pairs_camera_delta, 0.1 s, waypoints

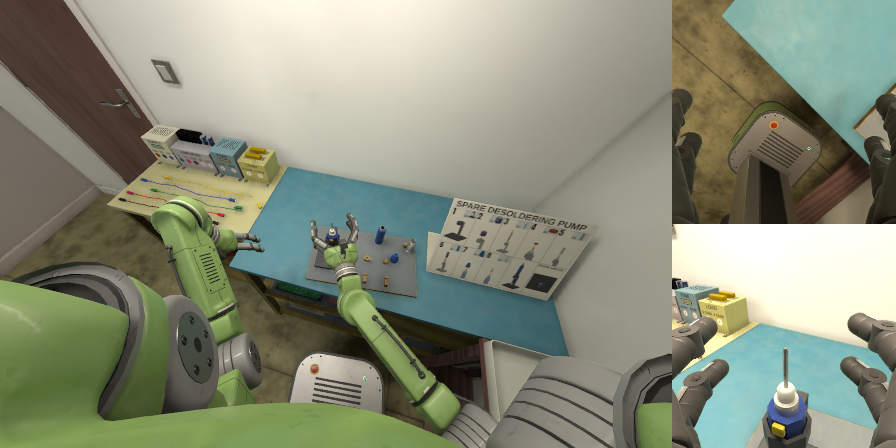R -12 2 682, -23 -77 59, 97 -20 13, 94, tips 18 -56 147, 18 54 147, -18 53 147, -18 -53 147. L -305 98 685, 5 43 90, 87 -46 17, 126, tips 18 74 147, 18 -74 147, -18 -74 147, -18 74 147. Base. Camera 803, 0 -58 -82

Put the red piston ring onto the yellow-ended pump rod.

R: position x=+0 y=-6 z=-6 grip=-14 thumb thumb_x=+0 thumb_y=+10 thumb_z=+0 index index_x=+0 index_y=-9 index_z=+0 middle middle_x=+0 middle_y=-9 middle_z=-1 ring ring_x=+0 ring_y=+10 ring_z=-1 | L: position x=+0 y=+0 z=+1 | base forward=+0 left=+0 turn_left=+0.0
